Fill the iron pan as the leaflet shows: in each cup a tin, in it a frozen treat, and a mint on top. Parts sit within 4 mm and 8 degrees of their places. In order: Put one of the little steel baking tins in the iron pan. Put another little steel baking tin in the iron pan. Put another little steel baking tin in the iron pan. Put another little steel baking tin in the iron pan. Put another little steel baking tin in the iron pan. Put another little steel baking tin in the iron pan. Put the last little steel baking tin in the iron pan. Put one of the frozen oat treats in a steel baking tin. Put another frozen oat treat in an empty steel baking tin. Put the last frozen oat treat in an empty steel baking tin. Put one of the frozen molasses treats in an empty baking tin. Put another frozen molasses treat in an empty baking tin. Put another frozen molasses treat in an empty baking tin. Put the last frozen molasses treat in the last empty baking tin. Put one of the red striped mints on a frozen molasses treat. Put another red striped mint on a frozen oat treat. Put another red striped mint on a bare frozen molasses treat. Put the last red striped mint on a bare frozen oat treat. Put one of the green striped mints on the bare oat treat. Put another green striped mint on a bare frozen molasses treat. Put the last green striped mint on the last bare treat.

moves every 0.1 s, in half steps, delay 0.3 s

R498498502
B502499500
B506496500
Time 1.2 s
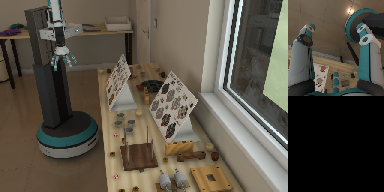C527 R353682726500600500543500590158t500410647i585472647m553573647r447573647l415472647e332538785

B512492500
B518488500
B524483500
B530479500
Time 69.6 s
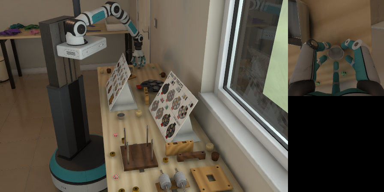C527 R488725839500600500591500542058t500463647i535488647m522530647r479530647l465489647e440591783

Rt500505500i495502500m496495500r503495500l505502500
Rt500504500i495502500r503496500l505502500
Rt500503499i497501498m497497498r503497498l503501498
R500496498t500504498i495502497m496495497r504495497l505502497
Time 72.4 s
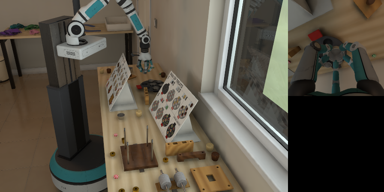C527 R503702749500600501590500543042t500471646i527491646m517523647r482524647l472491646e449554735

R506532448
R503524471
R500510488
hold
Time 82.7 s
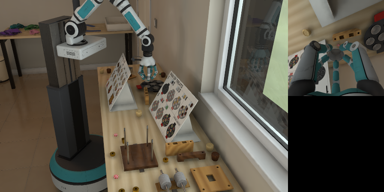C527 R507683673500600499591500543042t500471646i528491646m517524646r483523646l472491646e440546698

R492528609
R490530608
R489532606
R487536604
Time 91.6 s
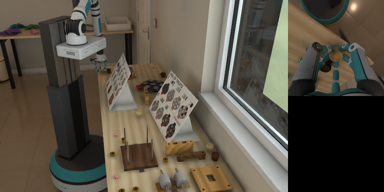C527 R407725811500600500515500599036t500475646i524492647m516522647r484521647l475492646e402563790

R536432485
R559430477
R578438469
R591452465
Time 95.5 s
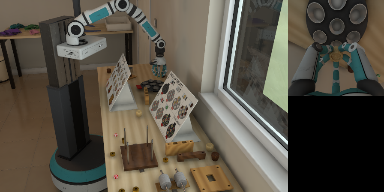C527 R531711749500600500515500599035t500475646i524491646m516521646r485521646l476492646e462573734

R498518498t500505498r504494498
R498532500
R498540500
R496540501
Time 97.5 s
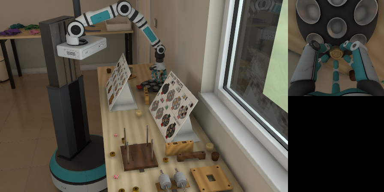C527 R531720749500600500515500599047t500469646i530490647m519526647r481526647l470490647e465580735

R475434413r495507500
R475440409m503504500
R472444406
R470446404
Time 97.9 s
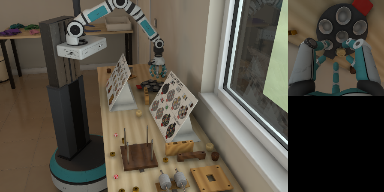C527 R528705736501600500515500599068t500457646i540487647m525534647r476533646l460487647e459566727

R470448404
R472450404
R472454404
R469454402
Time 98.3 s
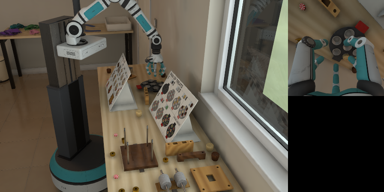C527 R522693717500600500515499599077t500453646i544485647m528537647r473537646l456486647e452555717

R469454402
R469454402
R469456402
R469456402
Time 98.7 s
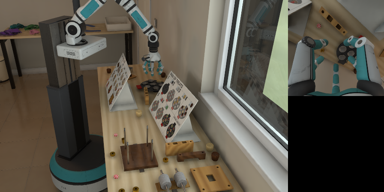C527 R517683696500600501515499599077t500453646i544485647m528537647r473537646l456486647e445548708

R470458406
R472460416
R478472439
R487482462
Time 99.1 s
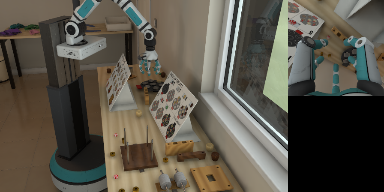C527 R511674675500600501515499599077t500453646i544485647m528537647r473538646l456486647e438544699

R494490481
hold
hold
hold
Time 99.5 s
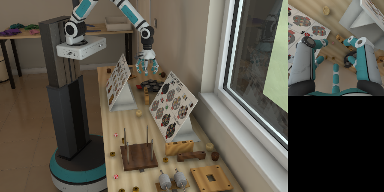C527 R506668662500600500515499599077t500453646i544485647m528537647r473538646l456486647e434542695

hold
hold
B503497500
B508491500
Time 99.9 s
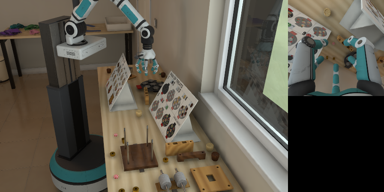C527 R506668661500600500515500599077t500453646i544485647m528537647r473538646l456486647e434542695

B515485500
B521479500
B527473500
B532467500
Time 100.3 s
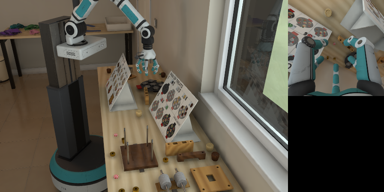C527 R507667658500600500515500599077t500453646i544485647m528537647r473538646l456486647e434542693

B537462499
B541458499
B544455500
B547453500
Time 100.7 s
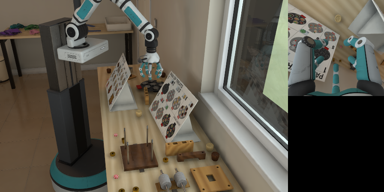C527 R513668642500600500515500599077t500453646i544485647m528537647r473538646l456486647e439542678

B549451499
B550449499
B550449500
B550450500
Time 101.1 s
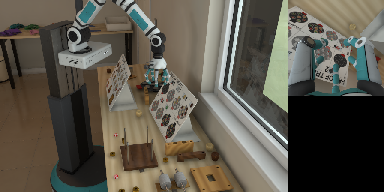C527 R522668616500600500516500599077t500453646i544485647m528537647r473538646l456486647e448542653

B549451499
B546453499
R496498501 B543456500
B540459500
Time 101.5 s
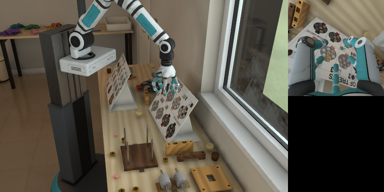C527 R532668587500600500516500599077t500453646i544485647m528537647r473538646l456486647e458542624

B536464499
B530469499
B525474500
B520480500
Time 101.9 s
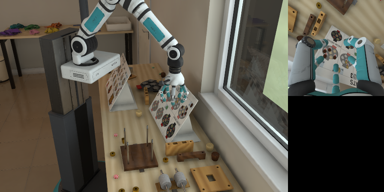C527 R540668562500600500516500599077t500453646i544485647m528537647r473538646l456486647e467542599

B514486500
B507493500
hold
hold
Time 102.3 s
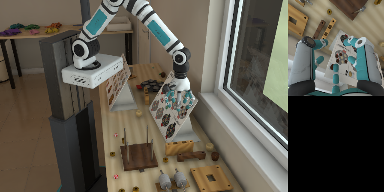C527 R545668548500600500516500599077t500453646i544485647m528537647r473538646l456486647e472541584

hold
hold
hold
hold
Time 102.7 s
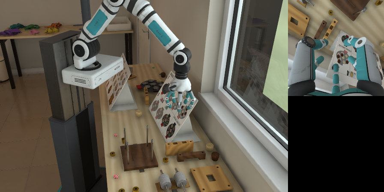C527 R545667547500600500516500599077t500453646i544485647m528537647r473538646l456486647e473541582

hold
hold
R507506493
R517516483
R534532467
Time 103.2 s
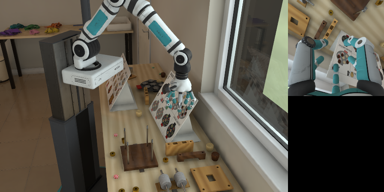C527 R546668547500600500516500599077t500453646i544485647m528537647r473538646l456486647e473542581

R551544456
R562558454
R567566457
R570574471
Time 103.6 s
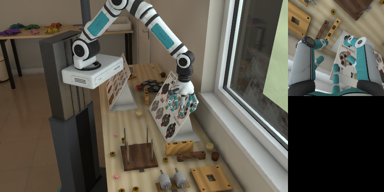C527 R550671544500600500516500599077t500453646i544485647m528538647r473538646l456486647e477546579

R570576485
R567580502
R564582514
R555584520500498498500
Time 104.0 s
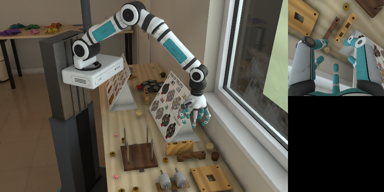C527 R565685535499600501516500599077t500453646i544485647m528538647r473538646l456486647e490563572

R543578520
R525558516
R512536510
R503516504
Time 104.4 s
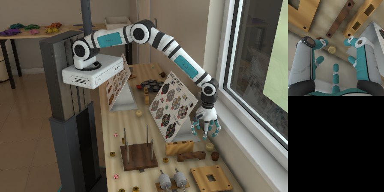C527 R578703537499600501515500599077t500453646i544485647m528538647r473538646l456486647e501584571

hold
hold
hold
R500506500t500501500i499501500m499499500r501499500l502501500
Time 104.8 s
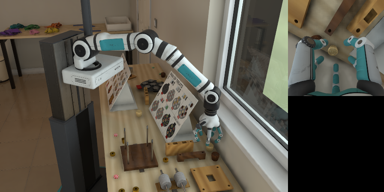C527 R582713539499600500515500599077t500453646i544485647m528538647r473538646l456486647e504594572

R502518502t500504500i494502499m496495499r504495499l507502499
R503532506t500501500i499501500m499499500r501499500l501500500
R505538505
R503536504t500499500
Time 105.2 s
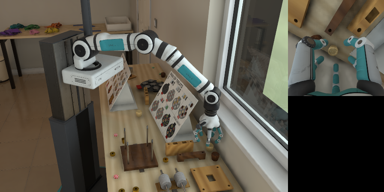C527 R583714540500600500515500599076t500454646i544486647m527537647r473537646l456486647e504594572

R498530502l499500500
R498520500
R498512498t500501500i498500500m499499500r501499500l502501500
R496506499t500505500i495501500m497496500r503496500l505502500
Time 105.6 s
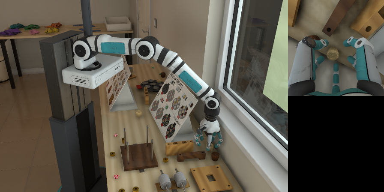C527 R584722541499600500515500599073t500455646i543487647m526536647r474536646l457486647e505602572

R498502498t500508500i492502500m495493500r505493500l508503500
Rt500510500i490503500m494491500r506491500l510503500
Rt500511500i489504500m493491500r507491500l511503500
R496498501t500511500i489504500m493490500r507491500l511503500
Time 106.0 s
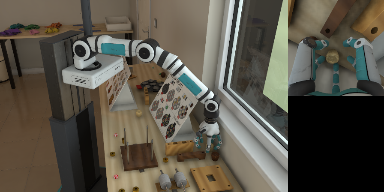C527 R584725540500600500515500599068t500458646i540487647m525534647r476534646l460487647e505605572

R496500501t500511500i489504500m493490500r507490500l512504500
Rt500501500i498501499m498498499r501498499l503501499
Rt500504498i493502497m496495497r504494497l507503497
Rt500505497i493502496m495494496r504494496l507503496
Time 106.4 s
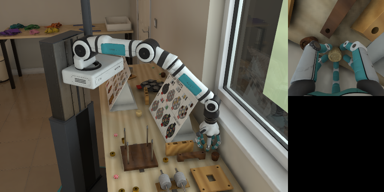C527 R584725541500600500515500599042t500471646i528491647m517523647r483524647l472491647e505605572

Rt500505498
R498494498l507503497
R496482499
R493466495i494502498
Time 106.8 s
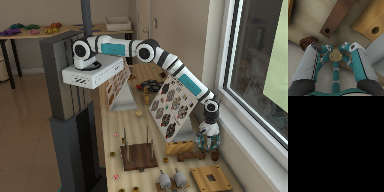C527 R584725541500600500515500599035t500474646i524492646m515520646r485521646l475492646e505605572

R482438489
R466418484
R449406477
R434410472500500500500
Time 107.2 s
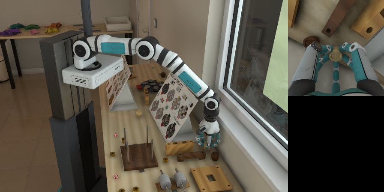C527 R583721540500600500515500599035t500474646i524492646m515520646r485521646l475492646e505602572

R424414476
R418418485
R413424502
R410432521
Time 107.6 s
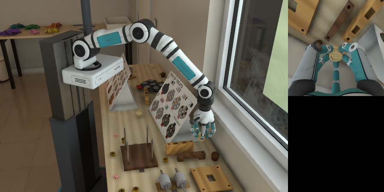C527 R572702535501600500515500599035t500474646i524492646m515520646r485521646l475492646e499581570

R415440545
R424448563
R441458578
R459466583
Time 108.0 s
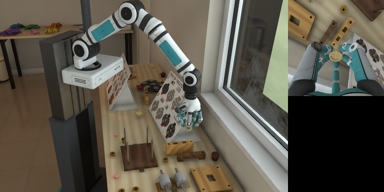C527 R554687537501600500515500599035t500474646i524492646m515520646r485521646l475492646e487559572

R476478566
R488488543
R494494520
hold
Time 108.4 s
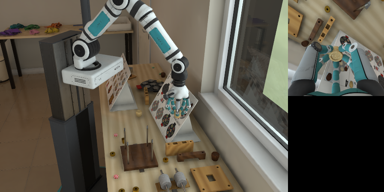C527 R543678553501600500515500599035t500474646i524492646m515520646r485521646l475492646e477545581

hold
hold
B499501500
B495505500
